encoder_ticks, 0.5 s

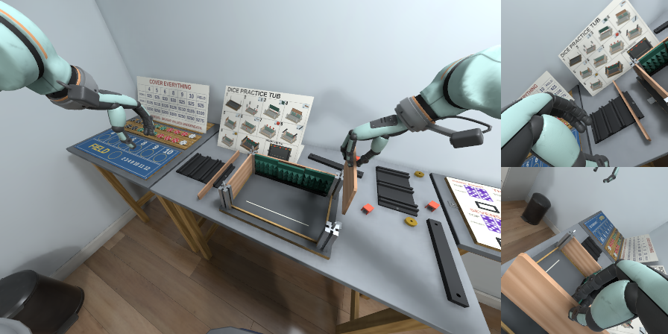R joints 101 74 -72 100 143 -74 -8, 503 -152 258, 1 0 -100, 26 97 0, 1, tips 13 32 104, 20 45 106, 6 46 105. L joints 80 106 -38 123 124 -95 74, 433 326 324, 0 0 -100, -100 0 0, 40, tips 12 -13 105, 20 -66 105, 6 -66 105. Torso joints 207. Base. Camera 170 18 515, 72 17 -67, 20 -98 -3
3198,2892,1227,3191,3677,1210,1955,1,13,32,104,20,45,106,6,46,105,2956,3254,1620,3446,3463,969,2885,40,12,-13,105,20,-66,105,6,-66,105,207,0,0,2048

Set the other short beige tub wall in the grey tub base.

3143,2894,1223,3225,3617,1272,1937,0,15,43,101,19,39,103,5,41,103,2956,3255,1620,3446,3463,969,2885,40,13,-13,105,20,-66,105,6,-66,105,207,0,0,2048
